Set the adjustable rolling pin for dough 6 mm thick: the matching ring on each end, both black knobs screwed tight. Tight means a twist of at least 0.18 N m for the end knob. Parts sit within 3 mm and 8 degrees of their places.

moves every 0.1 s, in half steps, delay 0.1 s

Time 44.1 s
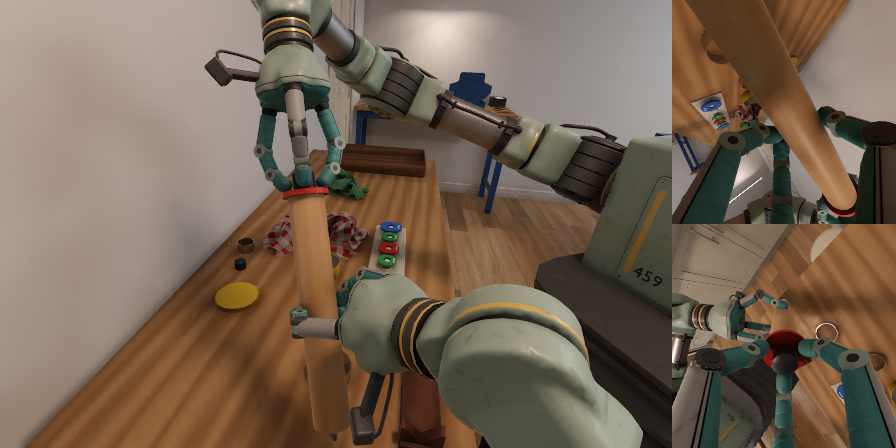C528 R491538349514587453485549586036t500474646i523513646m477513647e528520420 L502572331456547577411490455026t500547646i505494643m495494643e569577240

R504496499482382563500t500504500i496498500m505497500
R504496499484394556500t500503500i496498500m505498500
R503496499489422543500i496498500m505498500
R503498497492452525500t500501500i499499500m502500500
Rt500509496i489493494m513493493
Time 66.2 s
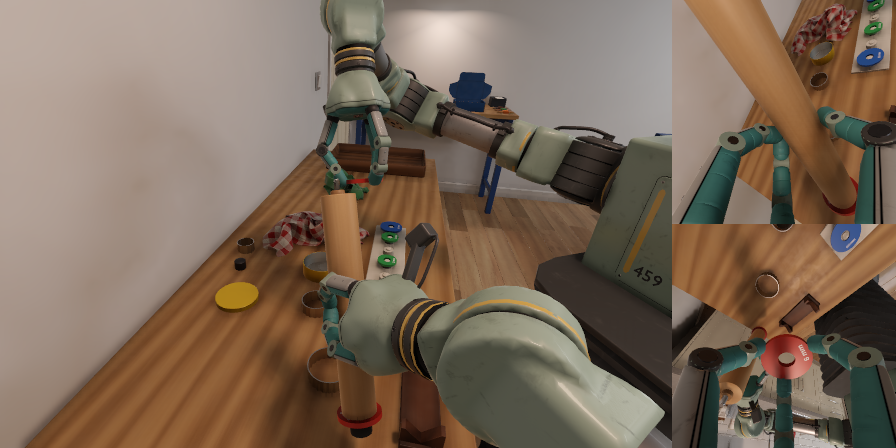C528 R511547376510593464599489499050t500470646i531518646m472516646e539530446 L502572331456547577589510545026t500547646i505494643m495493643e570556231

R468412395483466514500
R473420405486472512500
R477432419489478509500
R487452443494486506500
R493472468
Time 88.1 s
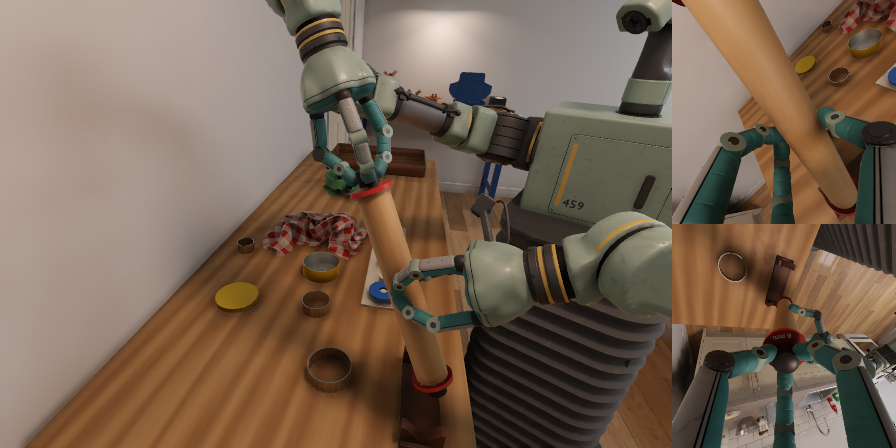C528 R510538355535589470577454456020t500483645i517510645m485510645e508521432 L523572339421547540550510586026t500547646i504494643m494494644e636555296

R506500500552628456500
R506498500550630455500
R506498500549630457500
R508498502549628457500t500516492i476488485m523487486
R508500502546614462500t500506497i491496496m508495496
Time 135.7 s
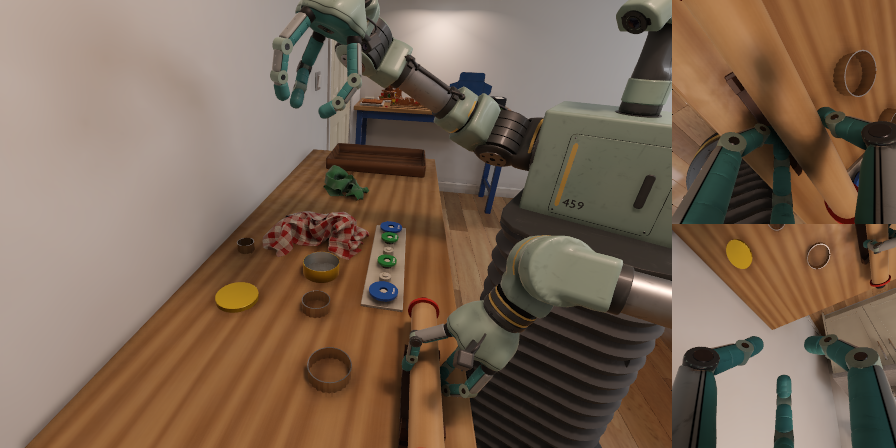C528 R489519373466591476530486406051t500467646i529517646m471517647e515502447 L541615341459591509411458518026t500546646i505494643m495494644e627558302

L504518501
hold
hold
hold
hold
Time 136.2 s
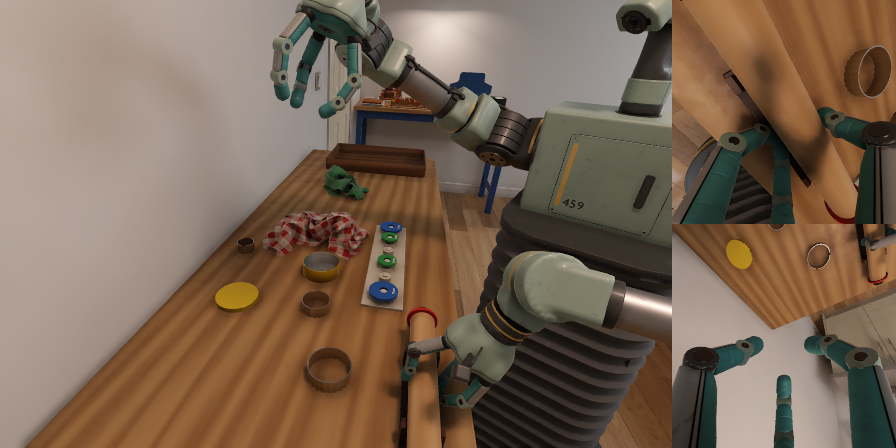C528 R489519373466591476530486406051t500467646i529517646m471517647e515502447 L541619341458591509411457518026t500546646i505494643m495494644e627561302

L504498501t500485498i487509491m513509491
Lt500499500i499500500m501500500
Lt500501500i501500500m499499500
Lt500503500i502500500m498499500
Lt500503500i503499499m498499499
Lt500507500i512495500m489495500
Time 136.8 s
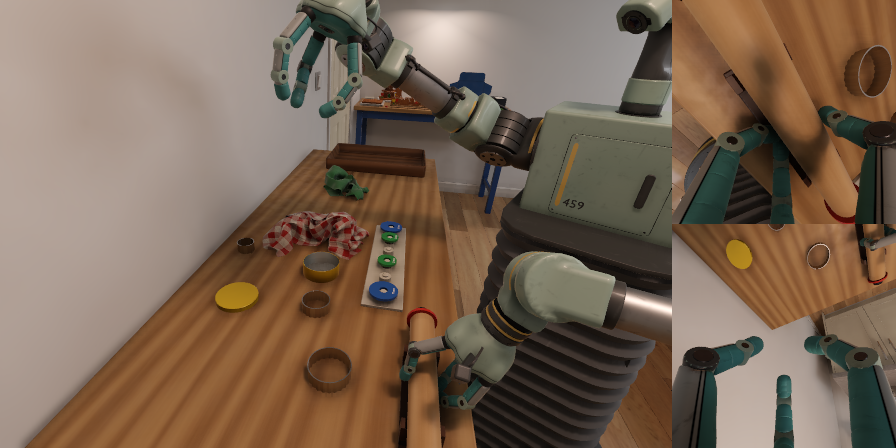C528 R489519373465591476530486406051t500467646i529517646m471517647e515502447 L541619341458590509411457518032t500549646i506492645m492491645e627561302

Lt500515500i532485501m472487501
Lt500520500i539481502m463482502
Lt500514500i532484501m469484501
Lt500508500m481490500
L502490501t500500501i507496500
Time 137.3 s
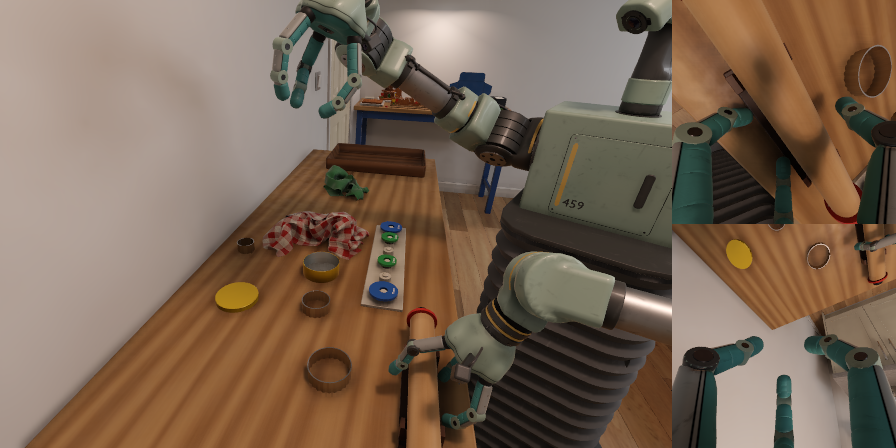C528 R489519373466591476530486406051t500467646i529517646m471517647e515502447 L541619341458590509411457518088t500567646i539477647m463478647e627561302

L504482499t500497500
L509470499t500494500
L518458497t500494500
L527436496t500494500
L533416494t500493500
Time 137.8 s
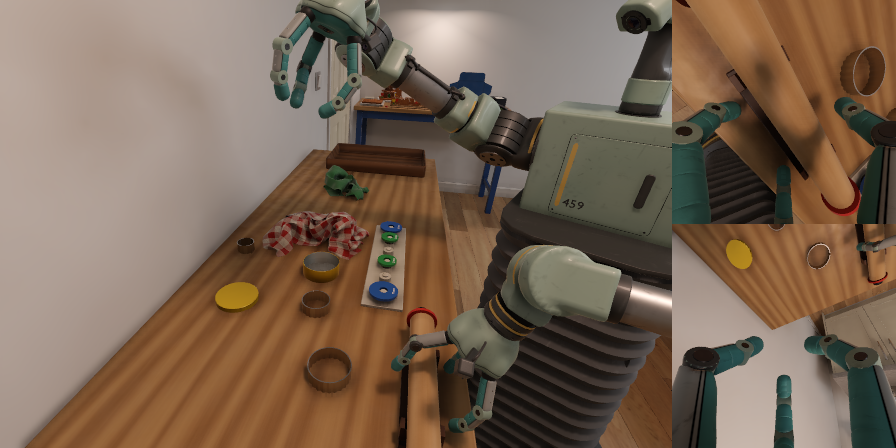C528 R489519373466591476530486406051t500467646i529517646m471517647e515502447 L542616341458590509411457518105t500566647i550470646m450471647e628559301

L533398494
L527390496
L517398499
L511416499
L506446500
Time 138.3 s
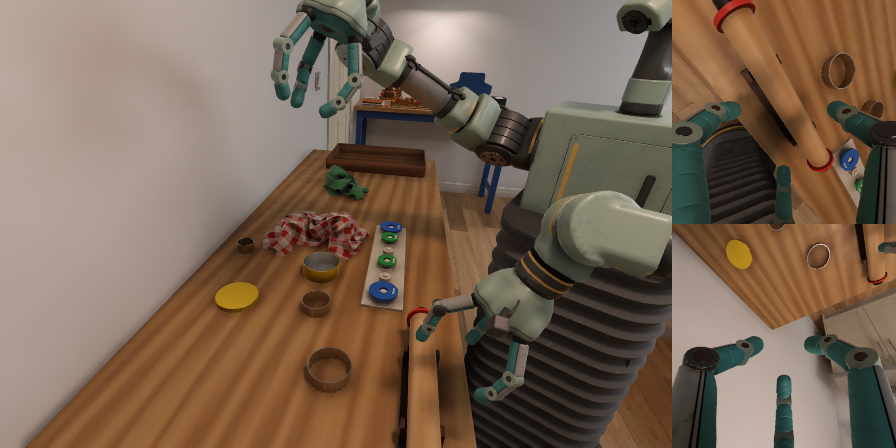C528 R489519373465591476530486406051t500467646i529517646m471517647e515502447 L547597339458590509411457518101t500559647i550470646m450471647e632546298

hold
hold
hold
L502496501
hold
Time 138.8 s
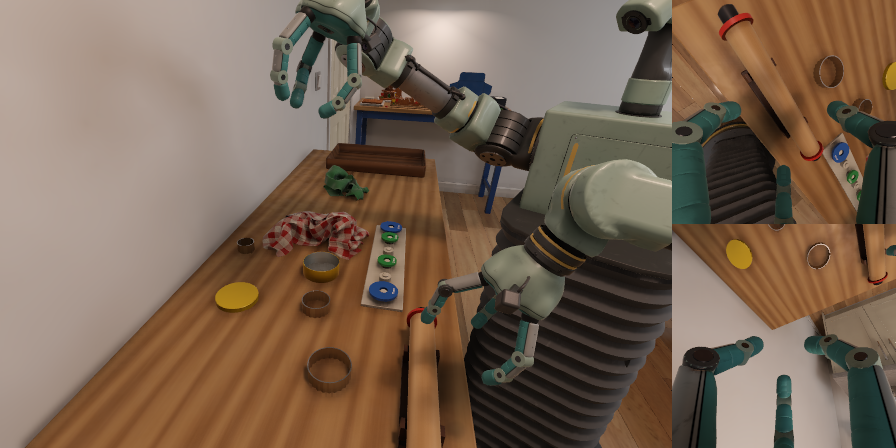C528 R489519373466591476530486406051t500467646i529517646m471517647e515502447 L547591339458590509411457518101t500559647i550470646m450471647e632542298

hold
hold
hold
hold
hold
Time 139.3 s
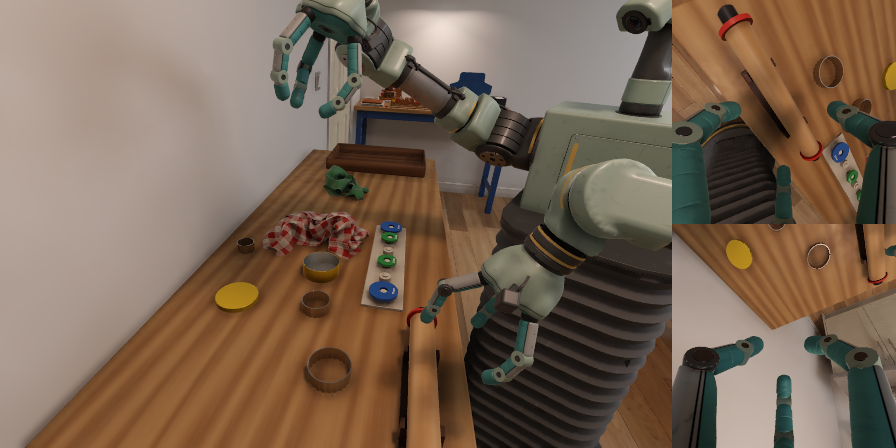C528 R489519373466591476530486406051t500467646i529517646m471517647e515502447 L547591339458590509411457518101t500559647i550470646m450471647e632542298

hold
hold
hold
hold
hold
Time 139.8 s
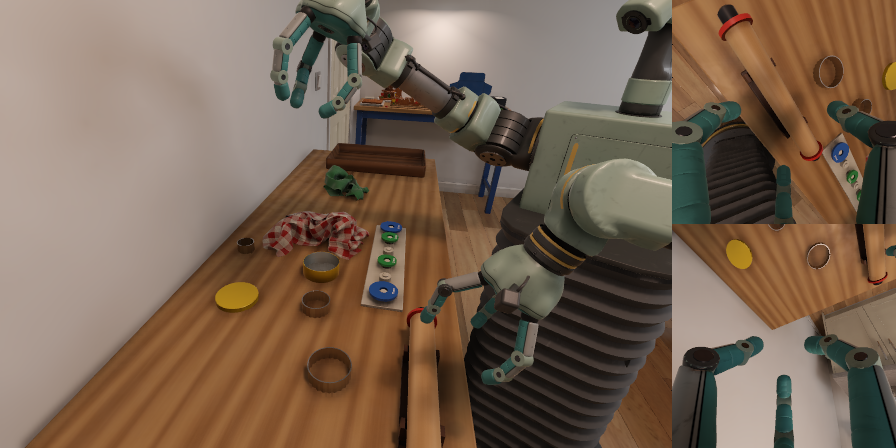C528 R489519373466591476530486406051t500467646i529517646m471517647e515502447 L547591339458590509411457518101t500559647i550470646m450471647e632542298

done
